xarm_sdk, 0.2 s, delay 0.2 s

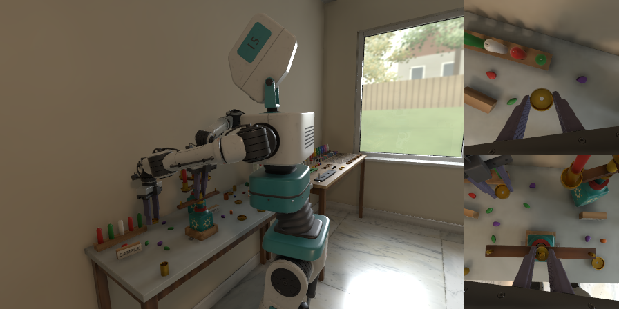R 396 46 187, 20 -6 -98, -30 -96 0, 23. L 599 142 73, 0 0 -100, 22 -98 0, 47. Base. Camera -227 881 528, 47 -87 -16, -88 -47 -4
right.set_servo_cartesian([395.9, 46.4, 186.6, -179.9, -12.2, -17.2])
right.set_gripper_position(155)
left.set_servo_cartesian([599.1, 141.7, 73.2, -179.9, -0.1, 12.7])
left.set_gripper_position(314)
base.move(0.0, 0.0, 0.0)

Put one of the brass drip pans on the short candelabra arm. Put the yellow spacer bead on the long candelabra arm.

right.set_gripper_position(261)
left.set_servo_cartesian([599.2, 141.8, 73.4, -179.9, -0.1, 12.7])
left.set_gripper_position(248)
